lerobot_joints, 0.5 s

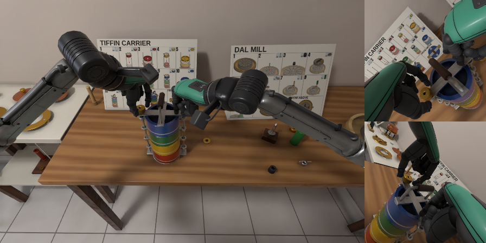R joints 53 42 -56 121 44 -54 25, 471 11 212, 25 26 -93, 66 66 36, 0, tips 21 44 80, 17 51 125, 6 44 74, -10 40 66, -22 38 60. L joints 50 41 -40 122 43 -92 39, 475 114 222, 1 0 -100, -97 26 -1, 15, tips 8 -27 124, 23 -69 125, 7 -45 70, -9 -41 63, -21 -39 57. Torso joints 306. Base. Head 0 42. Camera 109 0 543, 70 0 -72, 0 -100 0
{"right_j1.pos": 52.9, "right_j2.pos": 41.9, "right_j3.pos": -55.8, "right_j4.pos": 121.5, "right_j5.pos": 44.0, "right_j6.pos": -54.0, "right_j7.pos": 25.4, "right_grip.pos": 0, "right_thumb_x.pos": 21.1, "right_thumb_y.pos": 43.9, "right_thumb_z.pos": 80.3, "right_index_x.pos": 16.7, "right_index_y.pos": 50.8, "right_index_z.pos": 125.3, "right_middle_x.pos": 6.1, "right_middle_y.pos": 43.8, "right_middle_z.pos": 74.2, "right_ring_x.pos": -9.9, "right_ring_y.pos": 39.8, "right_ring_z.pos": 66.1, "right_little_x.pos": -22.3, "right_little_y.pos": 38.3, "right_little_z.pos": 60.1, "left_j1.pos": 50.1, "left_j2.pos": 40.6, "left_j3.pos": -40.4, "left_j4.pos": 121.6, "left_j5.pos": 43.2, "left_j6.pos": -91.6, "left_j7.pos": 39.0, "left_grip.pos": 15, "left_thumb_x.pos": 7.6, "left_thumb_y.pos": -27.3, "left_thumb_z.pos": 124.1, "left_index_x.pos": 22.8, "left_index_y.pos": -69.2, "left_index_z.pos": 125.2, "left_middle_x.pos": 6.8, "left_middle_y.pos": -44.7, "left_middle_z.pos": 70.4, "left_ring_x.pos": -9.3, "left_ring_y.pos": -40.7, "left_ring_z.pos": 63.1, "left_little_x.pos": -21.2, "left_little_y.pos": -39.4, "left_little_z.pos": 57.1, "t1.pos": 305.7, "forward.pos": 0.0, "left.pos": 0.0, "turn_left.pos": 0.0, "pan.pos": 0.0, "tilt.pos": 42.1}

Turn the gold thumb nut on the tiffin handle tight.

{"right_j1.pos": 52.6, "right_j2.pos": 41.5, "right_j3.pos": -56.6, "right_j4.pos": 120.4, "right_j5.pos": 43.7, "right_j6.pos": -54.1, "right_j7.pos": 25.0, "right_grip.pos": 0, "right_thumb_x.pos": 21.5, "right_thumb_y.pos": 44.1, "right_thumb_z.pos": 80.1, "right_index_x.pos": 15.8, "right_index_y.pos": 56.3, "right_index_z.pos": 126.2, "right_middle_x.pos": 6.0, "right_middle_y.pos": 43.7, "right_middle_z.pos": 74.5, "right_ring_x.pos": -9.9, "right_ring_y.pos": 39.9, "right_ring_z.pos": 66.0, "right_little_x.pos": -22.4, "right_little_y.pos": 38.2, "right_little_z.pos": 60.9, "left_j1.pos": 50.1, "left_j2.pos": 40.6, "left_j3.pos": -40.3, "left_j4.pos": 121.3, "left_j5.pos": 43.3, "left_j6.pos": -91.5, "left_j7.pos": 38.8, "left_grip.pos": 0, "left_thumb_x.pos": 14.4, "left_thumb_y.pos": -39.7, "left_thumb_z.pos": 121.9, "left_index_x.pos": 16.9, "left_index_y.pos": -55.8, "left_index_z.pos": 123.3, "left_middle_x.pos": 6.8, "left_middle_y.pos": -44.7, "left_middle_z.pos": 69.7, "left_ring_x.pos": -9.3, "left_ring_y.pos": -40.7, "left_ring_z.pos": 63.2, "left_little_x.pos": -20.9, "left_little_y.pos": -39.4, "left_little_z.pos": 57.2, "t1.pos": 305.3, "forward.pos": -0.3, "left.pos": -0.1, "turn_left.pos": 0.0, "pan.pos": 0.0, "tilt.pos": 42.1}
